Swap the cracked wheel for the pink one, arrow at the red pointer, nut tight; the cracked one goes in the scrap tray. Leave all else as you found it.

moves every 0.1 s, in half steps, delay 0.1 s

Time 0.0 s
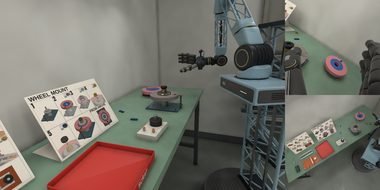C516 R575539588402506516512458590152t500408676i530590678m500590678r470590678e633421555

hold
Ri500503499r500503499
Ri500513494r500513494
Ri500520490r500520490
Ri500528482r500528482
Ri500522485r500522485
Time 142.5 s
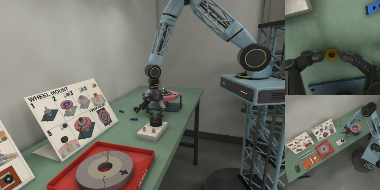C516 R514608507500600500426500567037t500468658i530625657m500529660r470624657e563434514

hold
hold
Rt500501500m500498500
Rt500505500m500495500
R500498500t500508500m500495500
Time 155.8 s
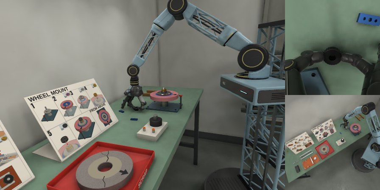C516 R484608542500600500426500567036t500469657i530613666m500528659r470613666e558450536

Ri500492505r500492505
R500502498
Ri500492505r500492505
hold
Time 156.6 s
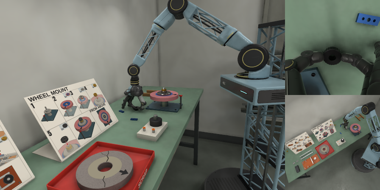C516 R484608542498600501426498567036t500469657i530607670m500528659r470607670e558450535

R500456498
R498438500498500498500
R500416500e538458496
R498396500e547448492
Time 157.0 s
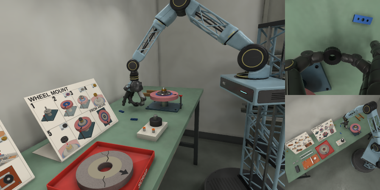C516 R484598542500600500426500567036t500469657i530600674m500528659r470600675e562445534

R500386500500498500500e552444487
R504386501500490500500e554446488
R518398502500462498500
R534416506498432498500
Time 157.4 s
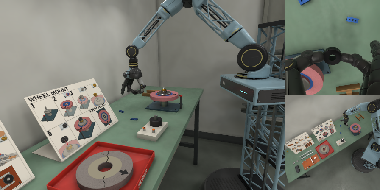C516 R485575542499600501423499563036t500469657i530600674m500528659r470600675e572434532

R543446508498412498500
R547470509498404500500
R547486509498402500500e550492542
R549494509498402498500e547496546
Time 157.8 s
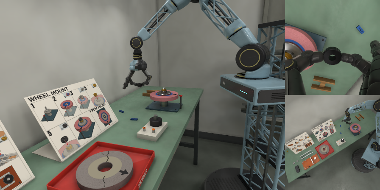C516 R493565543499600501400499506036t500469657i530600674m500528659r470600675e584427535

R547498509498402498500e546500543
R548500507498402498500e544500541
R548500507498402500500e546502541
R548500507498402500500e546502541
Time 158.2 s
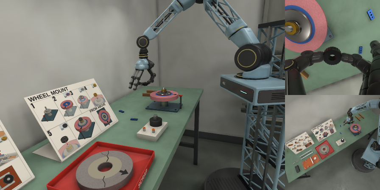C516 R503565545500600500420500440036t500469657i530600674m500528659r470600675e594427544

R547500509498404500500e548506542
R547500509500404498500e548508542
R548500507500402500500e549510544
R548500507498402500500e549512544
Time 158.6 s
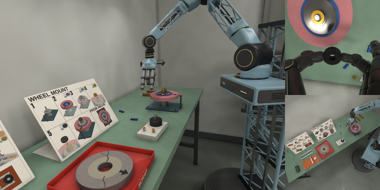C516 R513565547500600501477501403036t500469657i530600674m500528659r470600675e604427552

R547500509498402500500e551516545
R547500509500402498500e551520546
R548500507500404498500
R548500507498404500500
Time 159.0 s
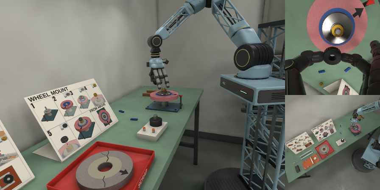C516 R523565548500600501546501411036t500469657i530600674m500528659r470600675e615430561

R548502507498404500500
R543504508500408500500e553532547
R537510506500422498500t500517492i500499500m500474488
R524522503500448498500
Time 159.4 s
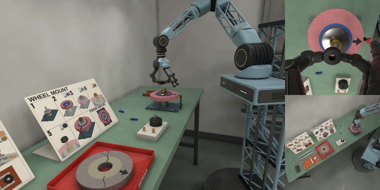C516 R532566549499600501591501459036t500469657i530600675m500528659r470600675e626435571

R512526501500474500500
R504516499500490500500i500497501
R502504500
hold
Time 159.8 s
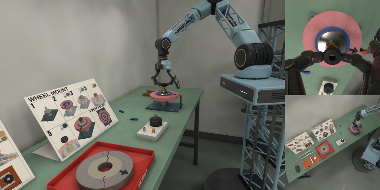C516 R534570550500600501597500477036t500469657i530597675m500528660r470600675e629439575

Rt500516493i500498501m500474488
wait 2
R500502498
R500506498
R500510500
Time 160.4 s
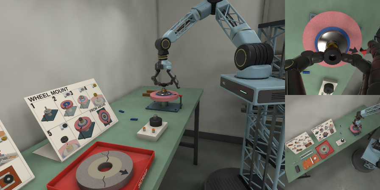C516 R534570550500600501597500476036t500469657i530595676m500528660r470600675e629440575

R500510500
R500508500
R500508498
hold
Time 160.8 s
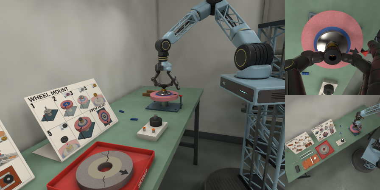C516 R534572550500600501597500476036t500469657i530595676m500528660r470600675e628440576

hold
hold
R500500498500524500500
R500502498500548500500
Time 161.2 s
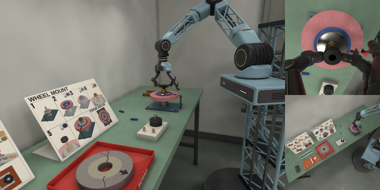C516 R534573550500600501597500475036t500469657i530595676m500528660r470600675e627441576

R500502498500574500500e485470466
R500500498500590500500
R500500498502600500500
R501502496502600500500e475458447
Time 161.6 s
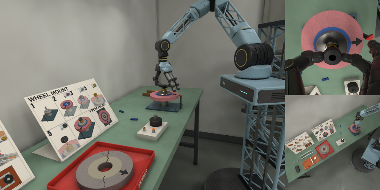C516 R534573550500600500570500428036t500469657i530595676m500528660r470600675e625435570

R501502496502600502500
R501502496500602502500
R501500496502604500500
R501502496500606500500e473470447
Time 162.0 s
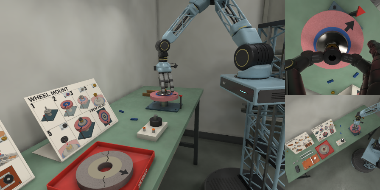C516 R534573550500600500505500400035t500469657i530595676m500528660r470600675e620427559

R501502496502606500500
R501502496502606500500m500476488
R501502496502604498500e472478451
R499502496500604500500
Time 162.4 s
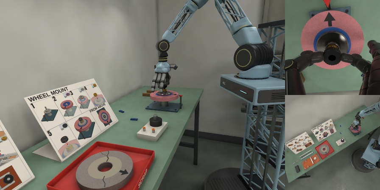C516 R534573550500600501436500423035t500469657i530595676m500527659r470600675e614421548

R499502496500604500500
R499502496502606500500
R499502496502606500500
R499502496502604500500e478490462
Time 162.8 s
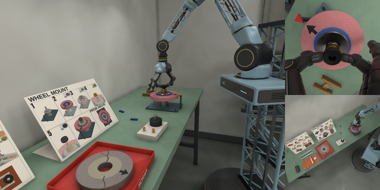C516 R534573550500600500401500487035t500469657i530595676m500528659r470600675e610417539

R499502496500604498500
R499502496500604498500
R499502496502606500500
R499502496502606500500
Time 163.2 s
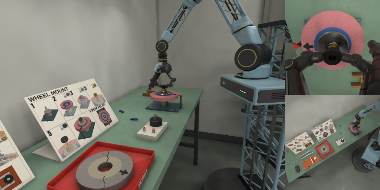C516 R534573550500600500418500558035t500469657i530595676m500528659r470600675e605415531

R499502496502604500500
R498502498500604498500e480498471
R498502498500604498500
R498502498502604500500m500474488
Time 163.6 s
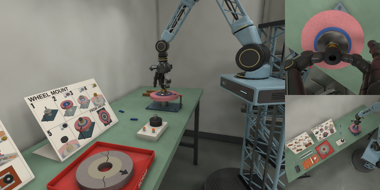C516 R534573550500600500479500598036t500469657i530595676m500528659r470600675e602414524

R498502498502604500500
R498502498502606500500
R498502500500606500500e480500473
R498502500500604500500
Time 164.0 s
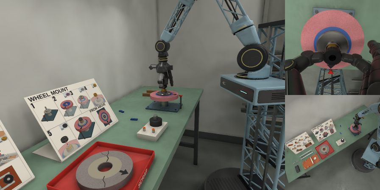C516 R534573550500600501551500586035t500469657i530595676m500528660r470600675e598413517

R498502500500604500500
R498502500502606498500
R500502500502606498500e481502473
R500502498500604500500
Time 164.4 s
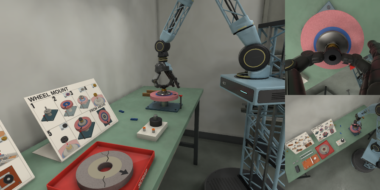C516 R534573550500600501596500529035t500469657i530595676m500528660r470600675e594413511

R500502498500602500500
R500502498500580500500
R500502498502552500500
R500502500502534500500
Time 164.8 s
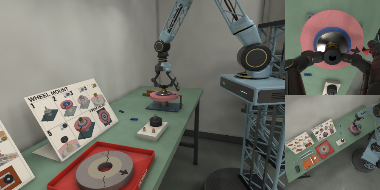C516 R534573550500600500594500466035t500469657i530595676m500528660r470600675e591413506

R500502498500528498500
R500502498500528500500
R502502498500530500500e489504483
R502502498500530500500e479506466
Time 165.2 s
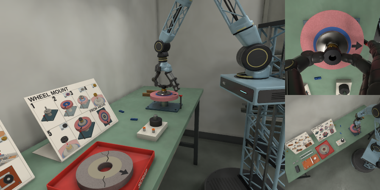C516 R534573550500600500585500447035t500469657i530595676m500528660r470600675e589414503

R500502498500528500500e468510452
R500502498500528500500e464514443
R500502498500530500500e461518438
R502502498502532498500e458522433
